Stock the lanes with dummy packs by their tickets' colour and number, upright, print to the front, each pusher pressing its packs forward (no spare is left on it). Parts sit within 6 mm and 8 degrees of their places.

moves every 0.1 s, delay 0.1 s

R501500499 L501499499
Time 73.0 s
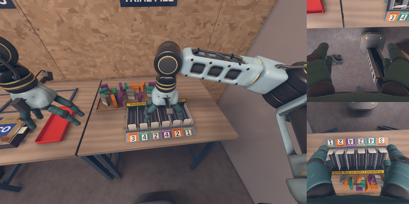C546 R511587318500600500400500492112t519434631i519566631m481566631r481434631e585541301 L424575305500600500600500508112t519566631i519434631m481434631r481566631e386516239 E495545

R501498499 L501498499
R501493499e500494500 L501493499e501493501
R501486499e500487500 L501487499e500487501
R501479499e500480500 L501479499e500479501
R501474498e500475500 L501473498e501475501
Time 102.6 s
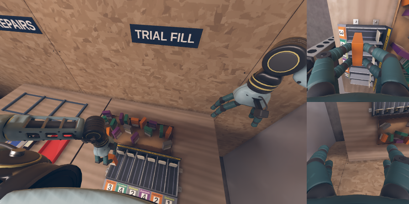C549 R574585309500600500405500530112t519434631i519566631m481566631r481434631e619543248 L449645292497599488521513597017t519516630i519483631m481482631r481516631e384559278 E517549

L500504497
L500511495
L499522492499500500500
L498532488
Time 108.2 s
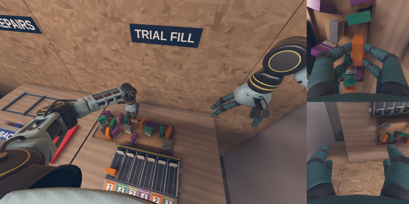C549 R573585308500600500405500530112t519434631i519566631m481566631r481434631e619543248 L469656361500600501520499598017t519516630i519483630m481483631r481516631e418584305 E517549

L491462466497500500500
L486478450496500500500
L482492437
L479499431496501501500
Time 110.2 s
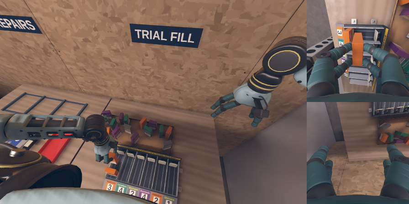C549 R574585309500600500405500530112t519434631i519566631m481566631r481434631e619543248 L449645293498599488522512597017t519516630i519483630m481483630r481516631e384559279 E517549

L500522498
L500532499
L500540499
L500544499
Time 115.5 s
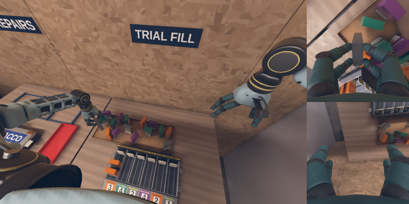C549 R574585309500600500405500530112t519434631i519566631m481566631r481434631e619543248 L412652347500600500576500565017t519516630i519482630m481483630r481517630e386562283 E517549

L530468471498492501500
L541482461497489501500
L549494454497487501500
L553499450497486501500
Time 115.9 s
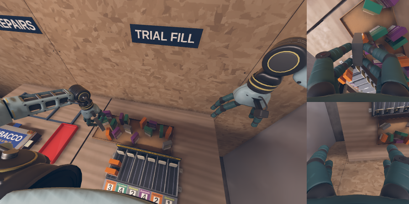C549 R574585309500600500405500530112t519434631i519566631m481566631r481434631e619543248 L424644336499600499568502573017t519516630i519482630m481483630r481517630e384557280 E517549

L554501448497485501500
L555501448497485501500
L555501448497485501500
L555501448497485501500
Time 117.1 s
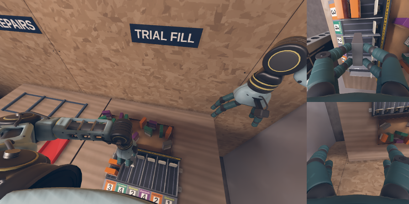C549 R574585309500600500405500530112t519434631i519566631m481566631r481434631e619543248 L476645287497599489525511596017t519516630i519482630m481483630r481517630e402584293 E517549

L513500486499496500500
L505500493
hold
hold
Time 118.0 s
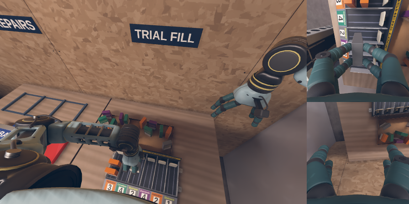C549 R574585309500600500405500530112t519434631i519566631m481566631r481434631e619543248 L480645283497599488522512597017t519516630i519482630m481483630r481517630e405588293 E517549

L500532499
L500540499i500510496
L500544499
L499541499
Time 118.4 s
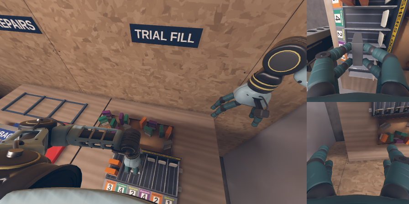C549 R574585309500600500405500530112t519434631i519566631m481566631r481434631e619543248 L480657283497599488522513597017t519516630i519483630m481483630r481517630e406591291 E517549

L499535499
L499523499
L499514499t500496499i500507498m500506498r500494498
L500506499t500499499i500503499m500502499r500498499
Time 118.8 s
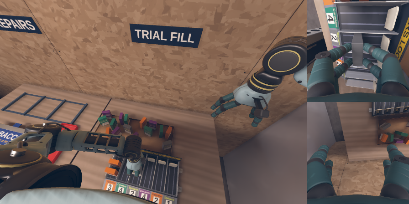C549 R574585309500600500405500530112t519434631i519566631m481566631r481434631e619543248 L480668283497599488522513597017t519516630i519483630m481483630r481517630e407594289 E517549

L500502500t500501500i500499500m500499500r500501500
Lt500503500i500497500m500497500r500503500
L500499500i500497500m500497500r500503500
L500496499
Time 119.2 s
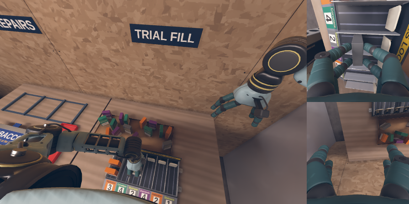C549 R574585309500600500405500530112t519434631i519566631m481566631r481434631e619543248 L480669284497599488522512597022t519518630i519480630m481481630r481519630e408594289 E517549

L499492498t500502500i500499500
L498485499t500503500m500499500r500502500
L497480502t500504501i500498501m500497501r500503501
L493480514501501499500i500497501
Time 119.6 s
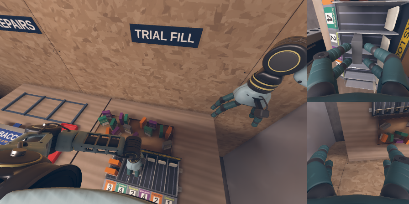C549 R574585309500600500405500530112t519434631i519566631m481566631r481434631e619543248 L480667283497599488522512597025t519521630i519479630m481479630r481521630e407593290 E517549

L489484529502502499500
L483491547503504499500t500501500
L479497558503504499500m500499500r500501500
L477500566504505499500
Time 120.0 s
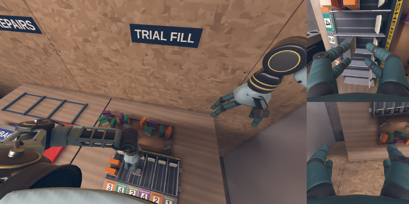C549 R574585309500600500405500530112t519434631i519566631m481566631r481434631e619543248 L477661292498599490524510597031t519523631i519477631m481477631r481523631e403588291 E517549

L476501568504505499500
L477500568504505499500
L476500568504504499500
L477500568505504499500
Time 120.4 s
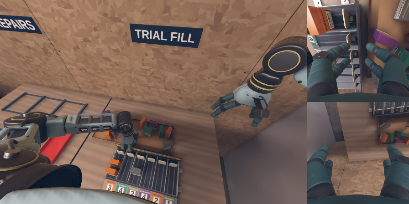C549 R574585309500600500405500530112t519434631i519566631m481566631r481434631e619543248 L469661315499600493530507595031t519524631i519476631m481476631r481524631e401583293 E517549

L477501566505505499500e508494511
L479505559504504499500e511497512
L483510549504504499500
L488513532
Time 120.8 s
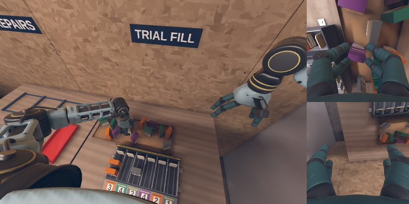C549 R574585309500600500405500530112t519434631i519566631m481566631r481434631e619543248 L461662337500600497535502594031t519524631i519476631m481476631r481524631e403581296 E517549

L494512517
L498509505
hold
L500501499
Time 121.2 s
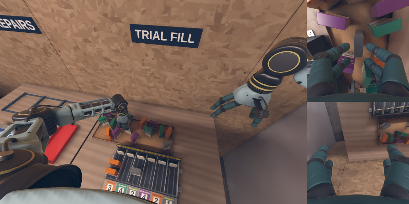C549 R573585308500600500405500530112t519434631i519566631m481566631r481434631e619543248 L458667346501600500536500593031t519524631i519476631m481476631r481524631e406582298 E517549

hold
hold
L500505499500501501500
L500510499
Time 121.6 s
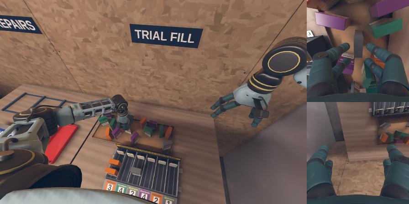C549 R574585309500600500405500530112t519434631i519566631m481566631r481434631e619543248 L458667346500600500536500593031t519524631i519476631m481476631r481524631e406582298 E517549

L501516499500502500500
L501517499t500495500i500505500m500505500r500495500
L501513499
L500507499t500495500i500505500m500505500r500495500
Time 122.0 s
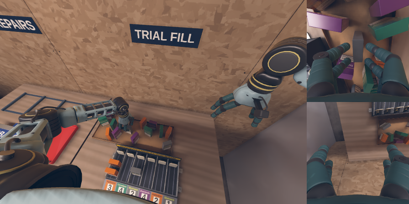C549 R573585309500600500405500530112t519434631i519566631m481566631r481434631e619543248 L458673347500600500538500592025t519520631i519479631m481479631r481521631e408585298 E517549

Li500503499m500503499r500497499
Lt500495499i500508498m500508498r500492498
L500495499t500499500i500502500m500502500r500498500
L500489499t500496498i500506498m500506498r500494498
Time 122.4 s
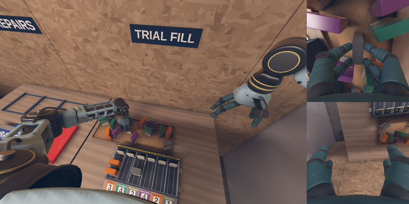C549 R574585309500600500405500530112t519434631i519566631m481566631r481434631e619543248 L458673347500600500538500592019t519518631i519483631m481482631r481518631e409585298 E517549

L500474499t500493497i500511496m500510496r500489496
L500459499m500511496
L500444498
L501437496
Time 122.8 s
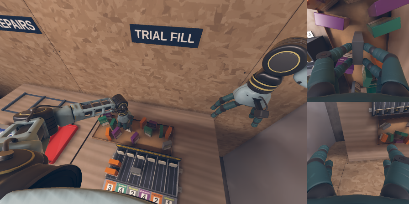C549 R573585309500600500405500530112t519434631i519566631m481566631r481434631e619543248 L459662347500600500538500592017t519517630i519483630m481483630r481517630e405580298 E517549

L505441487499499501500
L510453476498497501500
L518471460497496501500
L524486447496495501500
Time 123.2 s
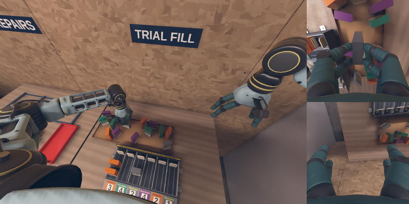C549 R574585309500600500405500530112t519434631i519566631m481566631r481434631e619543248 L461646342500600500536500593017t519516630i519483630m481483630r481517630e401575297 E517549

L528496437495495501500
L530501433495494501500
L531502432495494501500
L531503432495494502500
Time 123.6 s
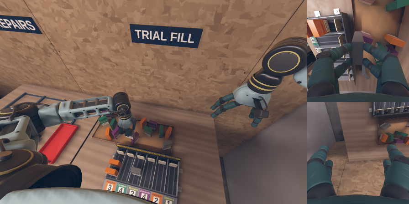C549 R574585309500600500405500530112t519434631i519566631m481566631r481434631e619543248 L470644322499600495531505595017t519516630i519483630m481483630r481517630e400576296 E517549

L531502434495494501500
L528502438495494501500
L522501450496495501500
L516501464
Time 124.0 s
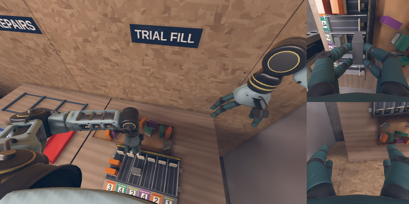C549 R574585309500600500405500530112t519434631i519566631m481566631r481434631e619543248 L480645300498600490524510597017t519516630i519483630m481483630r481517630e404583296 E517549

L509500480498498500500
hold
L500500497
hold
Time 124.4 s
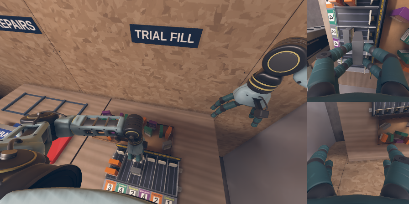C549 R573585309500600500405500530112t519434631i519566631m481566631r481434631e619543248 L483645294497599488521512597017t519517630i519483630m481483630r481517630e408586297 E517549

hold
hold
L500504498
L500511498e502501501
L500522498
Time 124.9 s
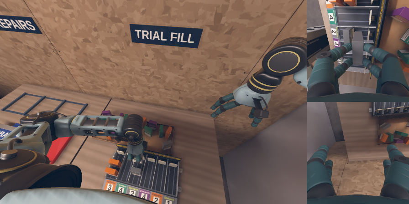C549 R574585309500600500405500530112t519434631i519566631m481566631r481434631e619543248 L483645294497599488521512597017t519517630i519483630m481483630r481517630e408586297 E517549

L500532499
L500540499
L500544499
L499541499
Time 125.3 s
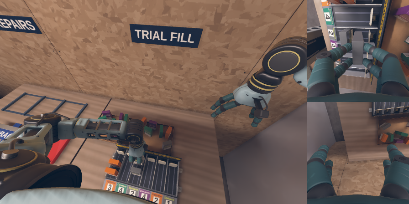C549 R574585309500600500405500530112t519434631i519566631m481566631r481434631e619543248 L483657293497599488521513597017t519517630i519483630m481483630r481517630e409590295 E517549

L499534499
L499523499
L500514499t500496499i500508497m500508497r500493497
Lt500499499i500503499m500503499r500497499
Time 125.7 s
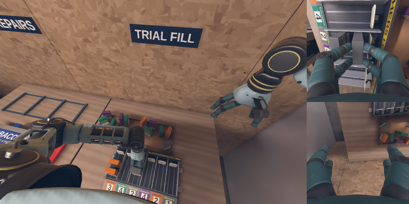C549 R574585309500600500405500530112t519434631i519566631m481566631r481434631e619543248 L483667293497599488521513597017t519516630i519483630m481483630r481517630e411593294 E517549

L500502500t500501500i500499500m500499500r500501500
Lt500503500i500497500m500497500r500503500
Li500497500m500497500r500503500
L500497499t500502500
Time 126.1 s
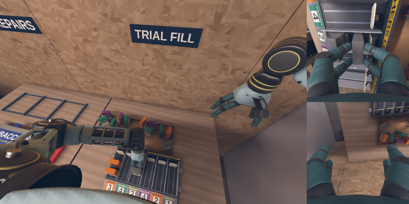C549 R574585309500600500405500530112t519434631i519566631m481566631r481434631e619543248 L483669294497599488521512597021t519518630i519482631m481482630r481518630e411593294 E517549

L499494498i500498500m500498500r500502500
L499489498t500502500i500498500
L499484499500499500500t500502501m500498501r500502501
L498482502501496500500
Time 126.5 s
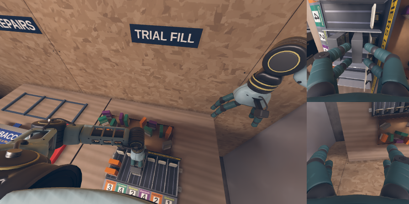C549 R574585309500600500405500530112t519434631i519566631m481566631r481434631e619543248 L483667293498599488521512597026t519521630i519479631m481479630r481521630e410592294 E517549

L496482507501492501500t500502500i500498500m500497500r500503500
L494487513502486501500t500502500m500498500r500502500
L493492519502482501500
L492497524502478501500
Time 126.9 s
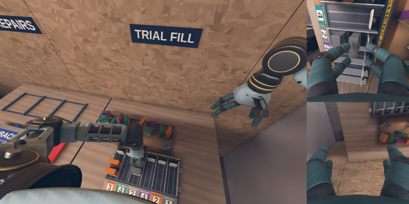C549 R574585309500600500405500530112t519434631i519566631m481566631r481434631e619543248 L482662296498599489513511598030t519523631i519477631m481477631r481523631e409590294 E517549

L491500526502476501500
L491500527503475501500
L491500527503475501500
L491500527503475501500
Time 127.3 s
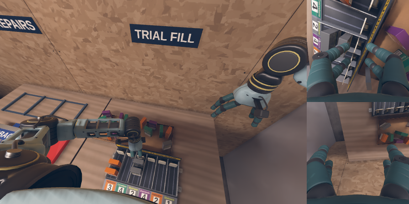C549 R574585309500600500405500530112t519434631i519566631m481566631r481434631e619543248 L479661304499600491486509599031t519524631i519477631m481476631r481524631e407589294 E517549

L491501527503475501500
L491501527503475501500
L492501527503475501500
L492500528504475501500
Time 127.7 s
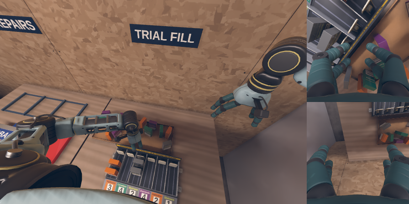C549 R574585309500600500405500530112t519434631i519566631m481566631r481434631e619543248 L476662314500600494458506591031t519524631i519477631m481476631r481524631e406588293 E517549

L492500527504475501500
L492502527503476501500
L492504524503478501500e504499504
L493507520502482501500
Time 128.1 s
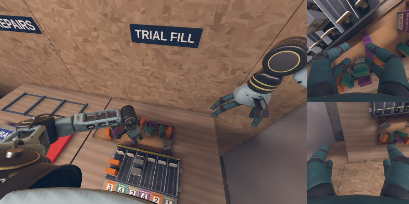C549 R574585309500600500405500530112t519434631i519566631m481566631r481434631e619543248 L474662324501600498434502575031t519524631i519477631m481476631r481524631e406588293 E517549

L494510515502486501500
L497511509502491500500
L499510504501495500500
L499506501501498500500
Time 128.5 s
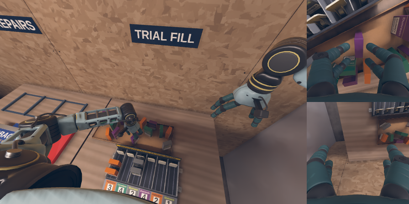C549 R574585309500600500405500530112t519434631i519566631m481566631r481434631e619543248 L472665330500600499421500561031t519524631i519477631m481476631r481524631e407589294 E517549

hold
hold
hold
hold
L501505499
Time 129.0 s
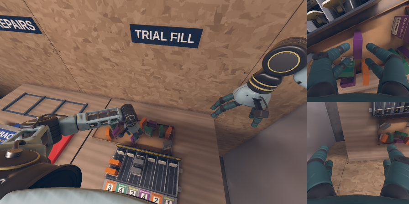C549 R574585309500600500405500530112t519434631i519566631m481566631r481434631e619543248 L472667331500600500420500560031t519524631i519477631m481476631r481524631e408589294 E517549

L501510499
L501516499
L500517499t500495500i500504500m500505500r500495500
L500513499
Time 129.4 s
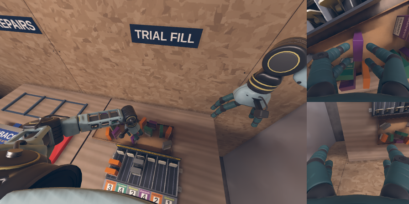C549 R574585309500600500405500530112t519434631i519566631m481566631r481434631e619543248 L472671331500600500420500560030t519523631i519477631m481477631r481523631e409591294 E517549

L500507499t500495500m500505500
Lt500497500i500504500m500504500r500496500
Lt500497499i500504499m500505499r500495499
L500495499t500497500i500503500m500503500r500497500
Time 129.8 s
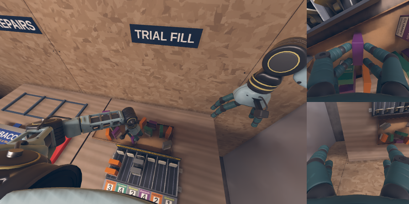C549 R573585309500600500405500530112t519434631i519566631m481566631r481434631e619543248 L472673331500600500420500560020t519518631i519481631m481482631r481518631e410592294 E517549

L500488499t500498499m500503499r500497499
L500473499t500495498i500508498m500508497r500492497
L499458499t500493498i500511496m500512496r500489496
L500443499
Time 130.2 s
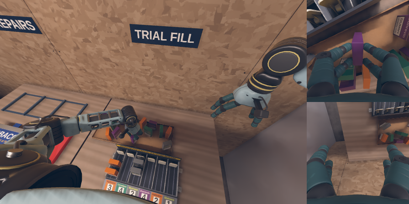C549 R574585309500600500405500530112t519434631i519566631m481566631r481434631e619543248 L472668331500600500420500560018t519517630i519482631m481483631r481517631e409591294 E517549

L500437497500501500500t500494498
L503442491499505500500
L506454482498510500500
L510472472497516499500m500510496
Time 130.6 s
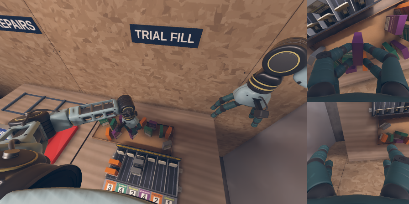C549 R574585309500600500405500530112t519434631i519566631m481566631r481434631e619543248 L473647328500600500423500563017t519516630i519483630m481484631r481517630e404583295 E517549

L513487463496520499500
L515497457496523499500
L516500454495524499500
L516501454496525499500
